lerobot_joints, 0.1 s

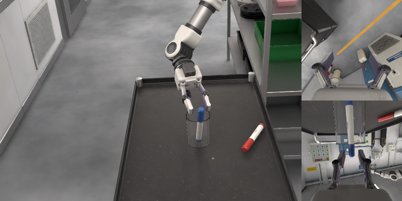R joints 128 55 81 41 -61 -132, 585 -449 979, 47 81 -36, -87 50 0, 38. L joints 134 0 51 0 -83 0, 680 247 1177, 0 0 -100, 0 100 0, 96. Torso joints 653. Camera 1316 248 1613, -54 -67 -51, -74 66 -8
{"right_j1.pos": 128.3, "right_j2.pos": 55.5, "right_j3.pos": 81.2, "right_j4.pos": 40.8, "right_j5.pos": -61.4, "right_j6.pos": -132.2, "right_grip.pos": 39, "left_j1.pos": 134.0, "left_j2.pos": 0.1, "left_j3.pos": 50.5, "left_j4.pos": 0.0, "left_j5.pos": -83.3, "left_j6.pos": 0.0, "left_grip.pos": 100, "t1.pos": 653.1}

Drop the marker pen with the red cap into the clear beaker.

{"right_j1.pos": 130.3, "right_j2.pos": 56.6, "right_j3.pos": 81.5, "right_j4.pos": 38.3, "right_j5.pos": -61.0, "right_j6.pos": -130.1, "right_grip.pos": 39, "left_j1.pos": 134.1, "left_j2.pos": 0.1, "left_j3.pos": 50.7, "left_j4.pos": 0.0, "left_j5.pos": -83.3, "left_j6.pos": 0.0, "left_grip.pos": 100, "t1.pos": 653.1}
